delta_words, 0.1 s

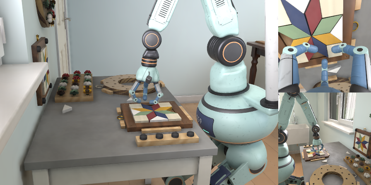R 28 398 1065, -8 100 -5, -86 -5 50, 40, tips 0 -28 132, 24 14 132, -25 14 132. Base. Camera 443, 0 32 95, 100 -1 0

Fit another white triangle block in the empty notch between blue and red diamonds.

R left 40 up 10 away 2 cw 3 tipright 1 close 4t500501500i498499500m502499500
